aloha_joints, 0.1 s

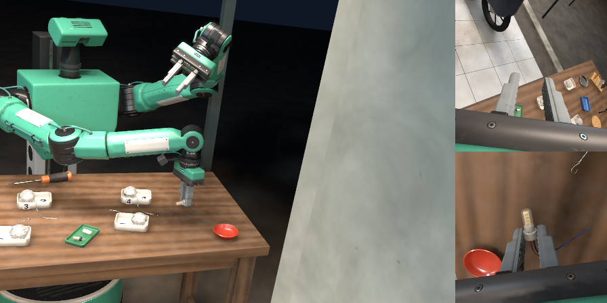R joints 89 -12 -74 49 -104 100 150, 672 160 80, 5 0 -100, -100 2 -5, 17. L joints 117 17 -77 49 -56 70 0, 751 15 482, 32 -78 -53, -73 -57 39, 30. Torso joints 460. Base. Camera 1777 -628 787, -72 60 -36, 59 79 15
[2.035, 0.295, -1.341, 0.851, -0.974, 1.226, 0.001, 0.27, 1.559, -0.216, -1.295, 0.853, -1.818, 1.744, 2.626, 0.15, 0.460, 0.000, 0.000, 0.000]

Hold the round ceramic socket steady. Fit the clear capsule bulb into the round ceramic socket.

[2.035, 0.295, -1.341, 0.852, -0.974, 1.226, 0.001, 0.27, 1.536, -0.209, -1.290, 0.834, -1.799, 1.757, 2.648, 0.08, 0.460, 0.000, 0.000, 0.000]
